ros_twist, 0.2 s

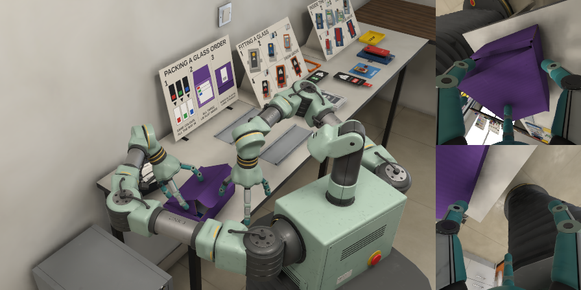R 320 55 142, 0 0 -100, -89 -46 0, 142, tips 0 -82 146, 71 41 146, -71 41 146. L 500 166 98, -33 -37 -87, 75 46 -48, 123, tips 0 70 147, 61 -35 147, -59 -35 147. Base. Camera -509 704 1134, 67 -44 -60, -55 -83 0

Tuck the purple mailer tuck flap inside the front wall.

right_twist: {linear: {x: 0.036, y: 0.033, z: -0.001}, angular: {x: 0.00, y: 0.01, z: 0.05}}
right_gripper: {position: 0.142}
right_thumb: {thumb_x: 0.000, thumb_y: 0.000, thumb_z: 0.000}
right_index: {index_x: 0.000, index_y: 0.000, index_z: 0.000}
right_middle: {middle_x: 0.000, middle_y: 0.000, middle_z: 0.000}
left_twist: {linear: {x: -0.010, y: 0.003, z: 0.004}, angular: {x: -0.07, y: -0.01, z: 0.17}}
left_gripper: {position: 0.123}
left_thumb: {thumb_x: 0.000, thumb_y: 0.000, thumb_z: 0.000}
left_index: {index_x: 0.000, index_y: 0.000, index_z: 0.000}
left_middle: {middle_x: -0.006, middle_y: -0.004, middle_z: 0.002}
cmd_vel: {linear: {x: 0.000, y: 0.000}, angular: {z: 0.00}}
